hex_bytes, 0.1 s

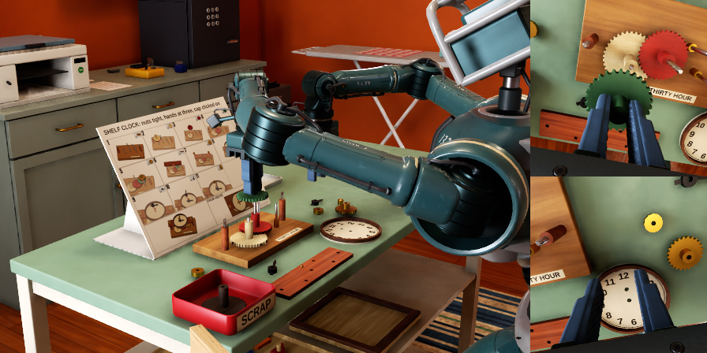R 118 480 1536, -1 100 0, 59 0 81, 31. L -28 450 1354, 1 100 -1, 59 0 81, 17. Base. Camera 604, 0 30 95, 100 0 0

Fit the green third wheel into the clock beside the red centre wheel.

7B3903871800800800B888968F57BE800800800FFF800800800
